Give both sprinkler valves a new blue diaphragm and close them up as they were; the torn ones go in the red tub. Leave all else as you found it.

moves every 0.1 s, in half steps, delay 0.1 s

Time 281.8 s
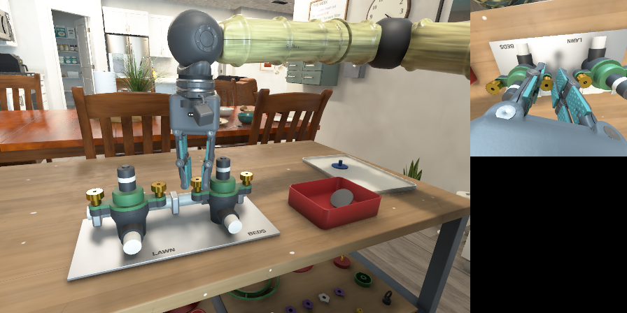C518 R484546363499600500401500490023e590481419

R510500500498432499508
R504500498500476500500e503508503
R498498496500532500500
R491496495498578499500
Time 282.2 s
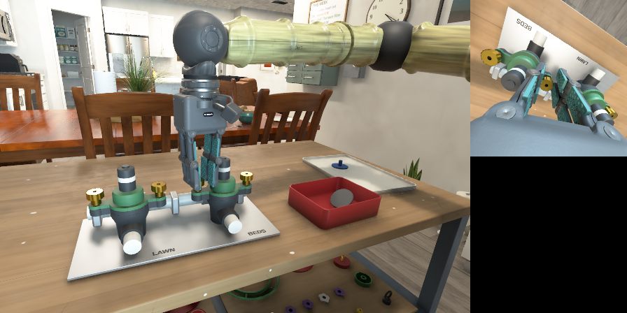C518 R485546364499600500417500444027e591482420

R487496497498600499500e491486492
R486500499501604498500e491488492
R487500500501604498500e492490494
R487498503500606500500
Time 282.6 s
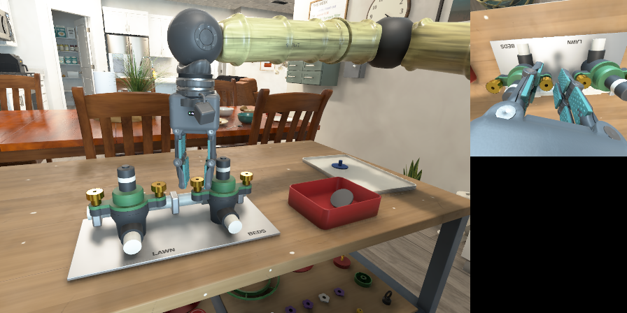C518 R483545363500600500400500506031e589480419

R488500506500608500500
R490500510500608500500
R493500512500608500500e501488498
R496498512500608500500e501488498
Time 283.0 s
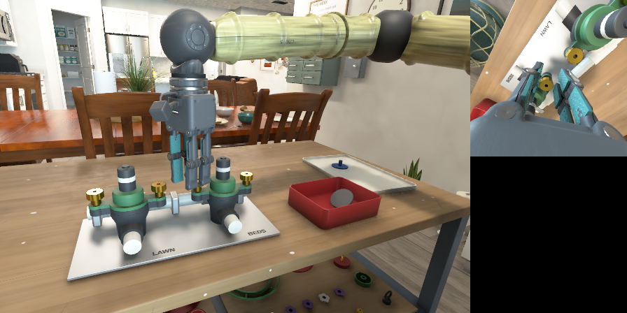C518 R481545364500600500435500576031e588477417

R497500513500608500500e500484497
R497500513502608501500e506480499
R503500513502606501500e506482499
R506498512500604500500
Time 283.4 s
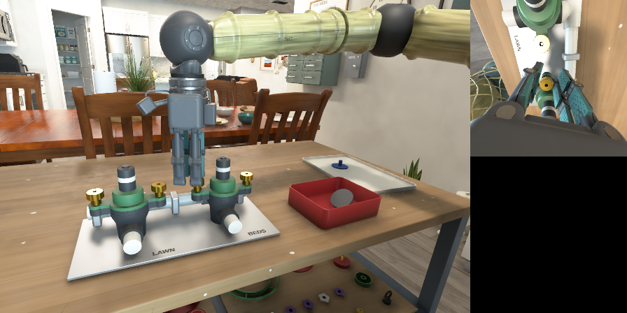C518 R480545367500600500510500600031e588473417

R507498511500604500500
R508500509500604500500
R511502506500604500500
R512504507500602500488e507484501
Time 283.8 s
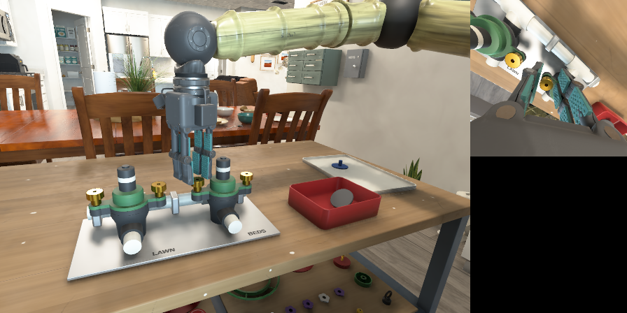C518 R481545369500600500577500564031e590469417

R507500503500570500500
R503502500500530500500
R497502497500474500500
R491502495500426500500
